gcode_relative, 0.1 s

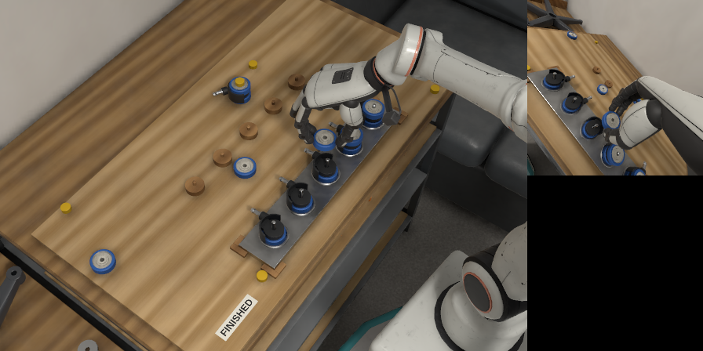R 506 -49 129, 2 0 -100, 89 46 2, 42, tips 22 35 177, 33 97 178, 9 98 178, -15 60 79, -31 59 72. Base. Camera 5 650 1190, 40 -41 -82, -72 -69 -1

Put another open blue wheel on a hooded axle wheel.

G91 G1 X-1.6 Y-0.9 Z0.1 A0.0 B0.0 C0.0 S26.9
